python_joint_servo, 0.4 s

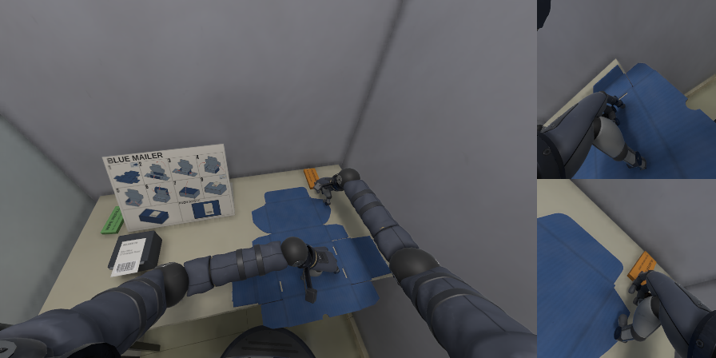R joints 40 16 -31 55 34 -57 -6, 666 -201 25, -10 -3 -99, 94 32 -10, 27, tips 16 18 107, 16 76 107, 6 44 75, -10 40 66, -22 39 60. L joints 31 7 -75 90 35 -54 -5, 351 -160 13, 1 -2 -100, -21 98 -2, 71, tips 15 14 122, 15 -100 125, 6 -44 75, -10 -40 66, -21 -39 60. Torso joints 772. Base. Camera 128 6 704, 69 3 -73, 5 -100 0
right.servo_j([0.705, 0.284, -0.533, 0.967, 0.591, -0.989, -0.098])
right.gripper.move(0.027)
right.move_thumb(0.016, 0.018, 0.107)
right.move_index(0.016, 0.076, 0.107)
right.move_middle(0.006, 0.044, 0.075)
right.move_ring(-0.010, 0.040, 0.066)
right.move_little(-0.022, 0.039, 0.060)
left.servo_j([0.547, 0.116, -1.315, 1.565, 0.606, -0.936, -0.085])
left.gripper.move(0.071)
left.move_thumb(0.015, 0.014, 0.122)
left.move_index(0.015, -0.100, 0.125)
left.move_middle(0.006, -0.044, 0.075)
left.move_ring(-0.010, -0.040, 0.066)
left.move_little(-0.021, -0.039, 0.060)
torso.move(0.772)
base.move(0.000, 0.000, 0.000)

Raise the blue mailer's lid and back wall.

right.servo_j([0.710, 0.277, -0.534, 0.950, 0.593, -0.980, -0.103])
right.move_thumb(0.016, 0.017, 0.107)
right.move_index(0.017, 0.076, 0.108)
right.move_little(-0.021, 0.039, 0.060)
left.servo_j([0.546, 0.109, -1.325, 1.536, 0.612, -0.935, -0.096])
left.gripper.move(0.055)
left.move_thumb(0.015, 0.007, 0.123)
left.move_index(0.018, -0.091, 0.127)
left.move_little(-0.022, -0.039, 0.060)
